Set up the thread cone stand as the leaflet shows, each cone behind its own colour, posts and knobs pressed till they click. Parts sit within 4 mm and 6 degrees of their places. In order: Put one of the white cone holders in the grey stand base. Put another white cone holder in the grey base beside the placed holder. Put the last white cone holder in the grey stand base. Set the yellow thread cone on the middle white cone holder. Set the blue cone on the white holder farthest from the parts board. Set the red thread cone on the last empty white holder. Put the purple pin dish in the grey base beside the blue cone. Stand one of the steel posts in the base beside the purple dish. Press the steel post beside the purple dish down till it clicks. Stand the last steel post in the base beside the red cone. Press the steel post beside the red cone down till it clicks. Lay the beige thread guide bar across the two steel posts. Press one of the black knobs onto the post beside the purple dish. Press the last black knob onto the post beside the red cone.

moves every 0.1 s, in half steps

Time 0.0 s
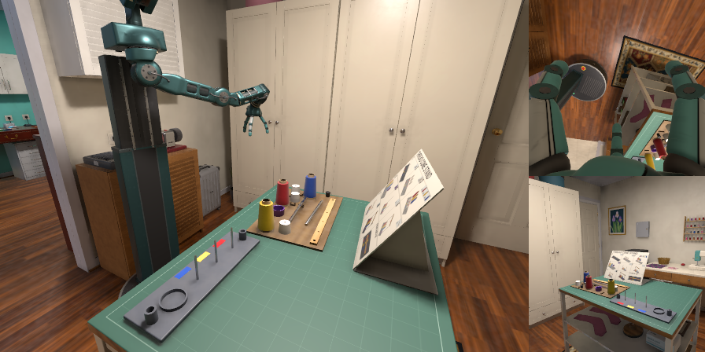C519 R483556626500600500573500431148t500416653i573542653m427542653e443505576

hold
R504500492500502500500t500506500i495497500m505497500
R511502480500506500500t500512500i490494500m510494500
R524506461498514500500i490494500m510494500
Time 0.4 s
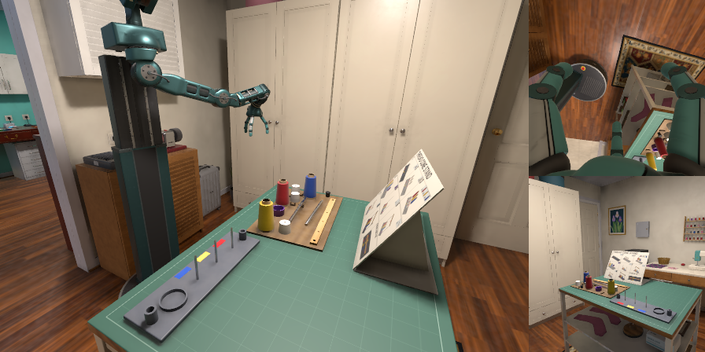C519 R484556624500600500571500429135t500424653i566538653m434538653e443506575

R534510439498524500500t500509500i491495500m509495500
R541512420498530500500t500506500i491495500m509495500
R542514404498534498500t500505500i491495500m509495500
R538512395498536498500t500505500i491495500m509495500
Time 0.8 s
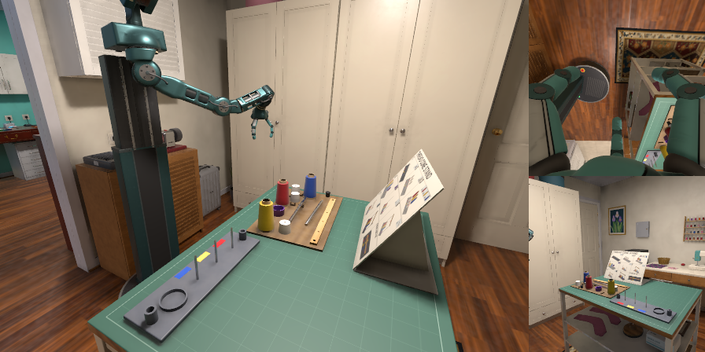C519 R493559606501600498553498415113t500432653i555532653m445532653e445516565

R530512391498538500500t500507500i491495500m509495500
R520512391498538500500t500508500i490495500m509495500
R514512390496538500500t500508500i490494500m510494500
R512508390496538500500t500508500i490494500m510494500
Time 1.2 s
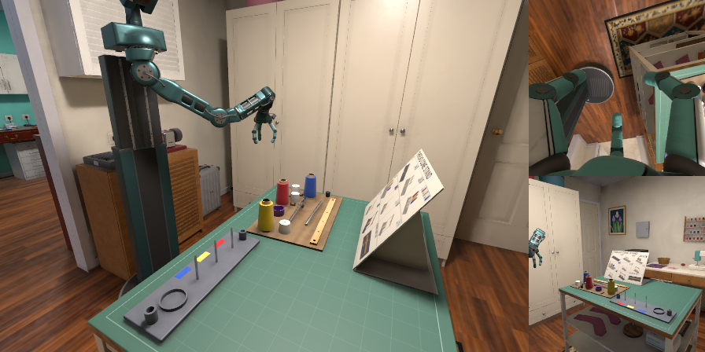C519 R497561583500600497528497404091t500441653i544526653m455526653e444527551

R514504390498536500500t500508500i490494500m510494500
R516502391498536500500t500508500i490494500m510494500
R520498391498536500500t500508500i489494500m511494500
R520496391498534500500t500511500i495497500m505497500
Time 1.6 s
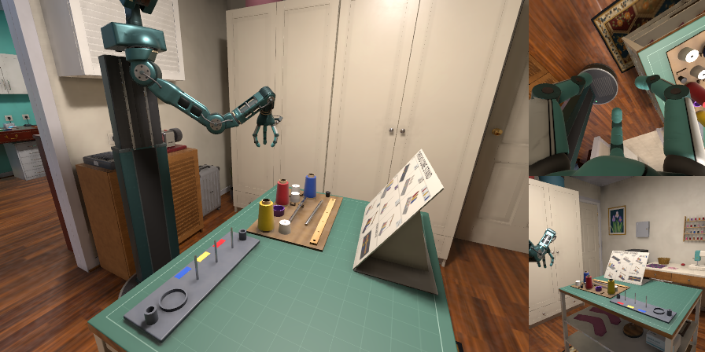C519 R501561560499600496502496400067t500451653i533519653m467519653e443533538

R516496389498534502500t500512500i495497500m505497500
R510496388498536502500t500512500
R506494388498536500500t500504499i493496498m507496498
R500494388498536500500t500514496i480488492m520488492
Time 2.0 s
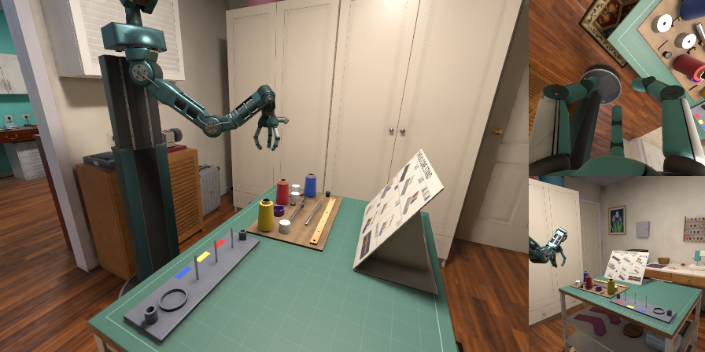C519 R503560537498600496476496403051t500463652i527516652m472516652e443535526

R494496388498536500500t500502499i498499499m502499499
R488496387498536500500t500511497i491495496m510494496
R484496389500536500500t500497502i511506504m490506504
R480494391500538500500
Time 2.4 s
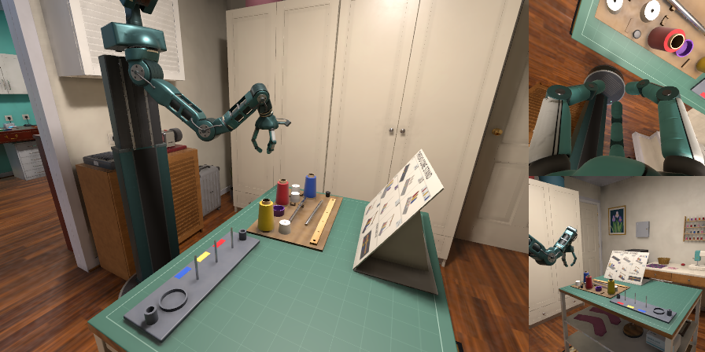C519 R500559513496600497451496413038t500470651i522513650m478513650e440536514

R474494391500538500500
R468496393498538500500
R462496394498538500500m498501500
R458494396500538500500
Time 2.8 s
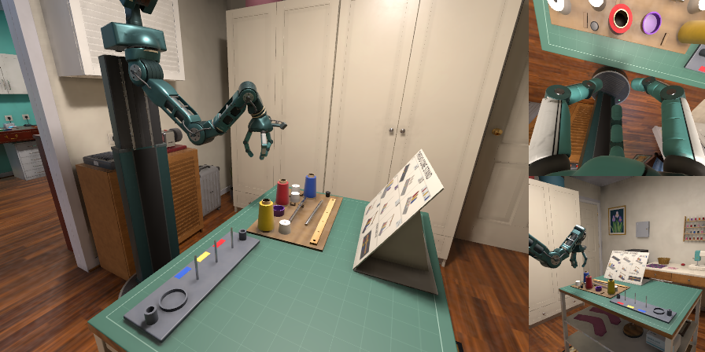C519 R493558491496600498429496430050t500467652i529517653m472516652e435538503

R454494398500538500500
R454494398500538500500
R458494398500536500500
R460492396500536498500
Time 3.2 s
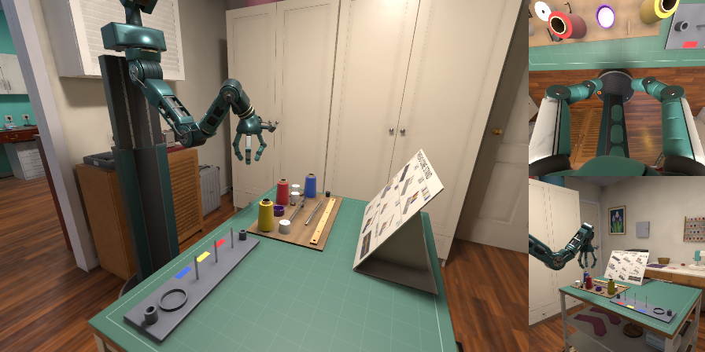C519 R483557469496600500413496451050t500467653i529517653m471517652e428539492

R460492396500536498500
R458490396498538498500
R456490398498536496500
R456490404498534496500
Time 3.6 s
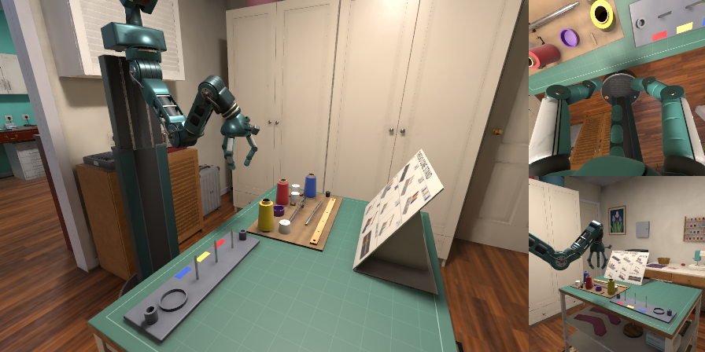C519 R474555448499600500403499476050t500467653i529517653m471517652e422537482

R455492414498530498500
R463494434498524498500
R472496457500516498500
R485496477500508500500
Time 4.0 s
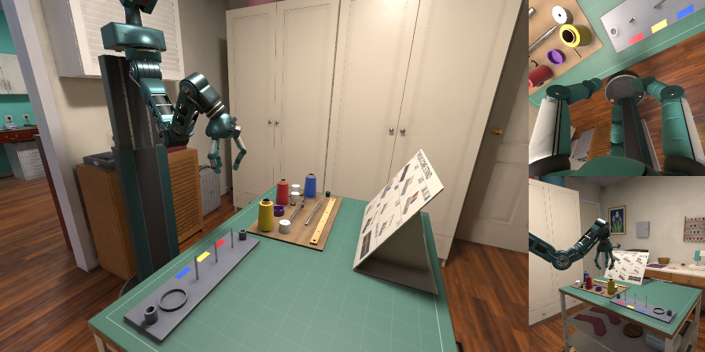C519 R467554435500600501400500492050t500467653i529517653m471517652e417536476

R494498492
hold
hold
hold
B504500502
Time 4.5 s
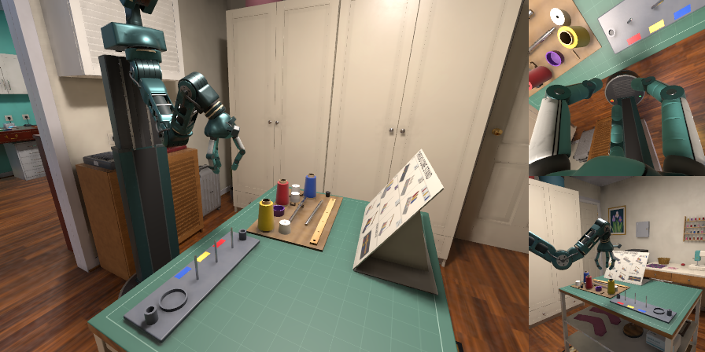C519 R467553435500600500400500492050t500467653i529517653m471517652e417535475

B513500506
B527500513
R506504494500500500500 B540501519
B551501524
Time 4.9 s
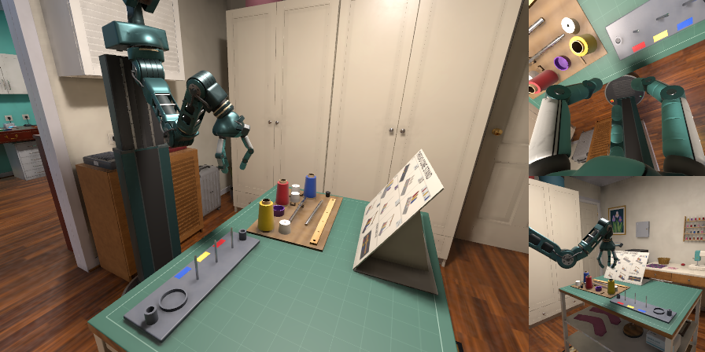C519 R476553432500600500401500489050t500467653i529517653m471517652e426535470

R510506494 B559501527
B563502529
R502500502 B565502531
B563502528
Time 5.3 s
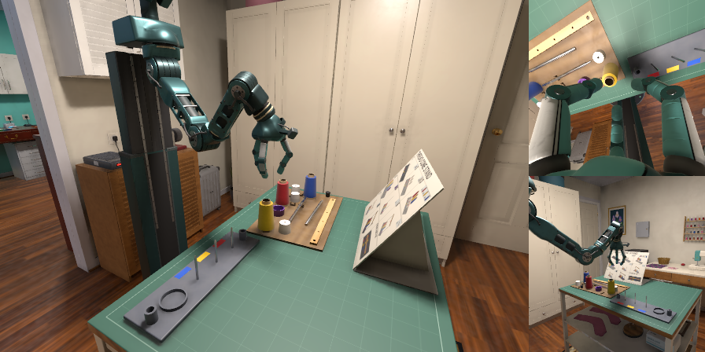C519 R506554425500600500402500480050t500467653i529517653m471517652e451535459

B559501525
B551501523
B541501519
B529501514
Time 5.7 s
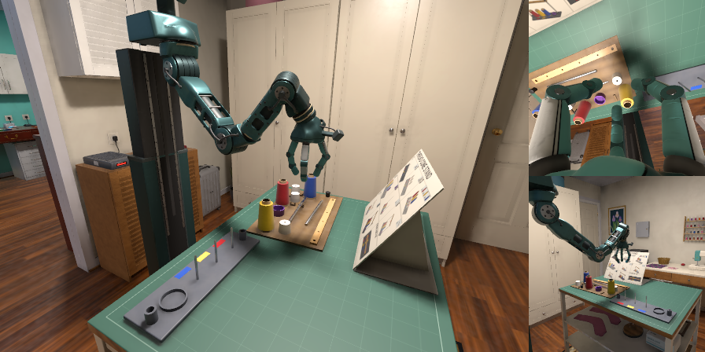C519 R531554420500600500403500474050t500467653i529517653m471517652e473535451

R492494504 B515500507
hold
hold
hold
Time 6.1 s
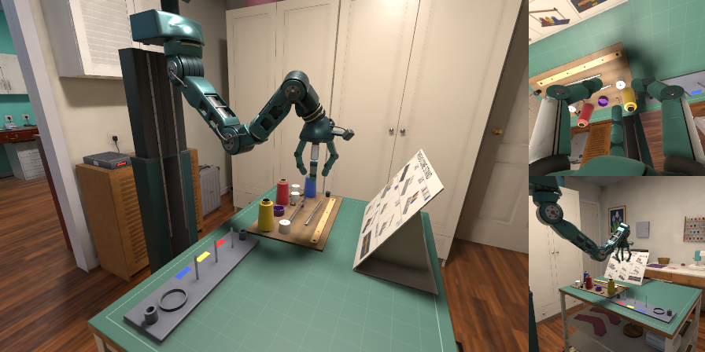C519 R534553420500600500404500473050t500467653i529517653m471517652e477535450

hold
hold
hold
hold
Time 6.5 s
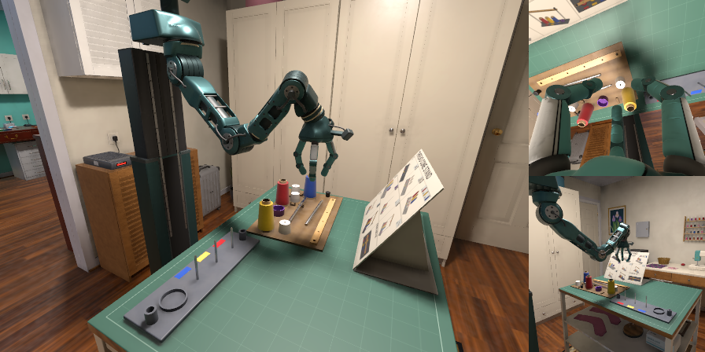C519 R534554420500600500404500473050t500467653i529517653m471517652e477535450

hold
hold
hold
hold
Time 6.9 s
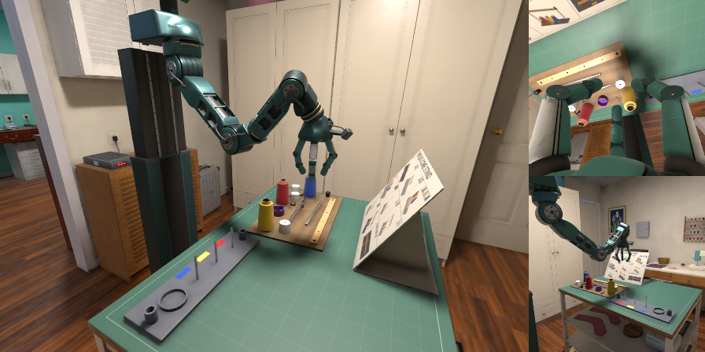C519 R534553420500600500404500473050t500467653i529517653m471517652e477535450

hold
hold
hold
hold
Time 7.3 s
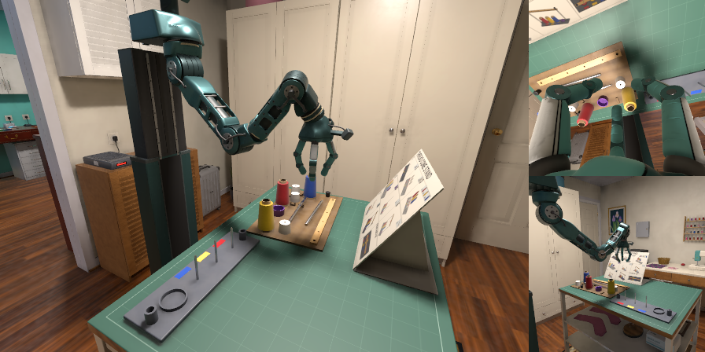C519 R534553420500600500404500473050t500467653i529517653m471517652e477535450

R494510504500504500500
R488522508500506500500
R479540513500512498500
R469554519498516498500
